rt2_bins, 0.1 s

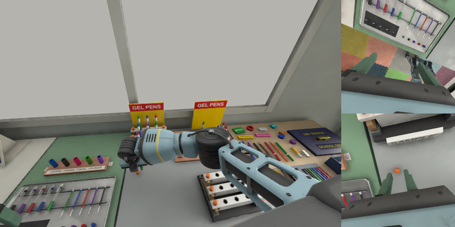R 517 36 42, 20 -2 -98, -11 -99 0, 32. L 327 383 236, 1 1 -100, 0 -100 -1, 110. Base. Head -16 36. Camera 120 -23 648, 78 -22 -59, -27 -96 0

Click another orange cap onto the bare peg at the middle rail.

0 128 129 126 128 128 129 182 128 128 128 128 128 128 0 128 128 128 128 128
